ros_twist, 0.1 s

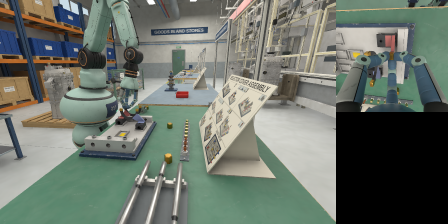R 250 -177 915, -19 -12 -97, 49 85 -20, 2, tips 0 -11 146, 8 5 145, -5 3 144. Base. Camera 572 -918 1120, -14 95 -29, 99 14 -2

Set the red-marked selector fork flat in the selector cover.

twist: {linear: {x: -0.001, y: -0.015, z: 0.001}, angular: {x: 0.00, y: 0.00, z: 0.00}}
gripper: {position: 0.005}
thumb: {thumb_x: 0.000, thumb_y: 0.000, thumb_z: 0.000}
index: {index_x: 0.000, index_y: 0.000, index_z: 0.000}
middle: {middle_x: 0.000, middle_y: 0.000, middle_z: 0.000}
cmd_vel: {linear: {x: 0.000, y: 0.000}, angular: {z: 0.00}}
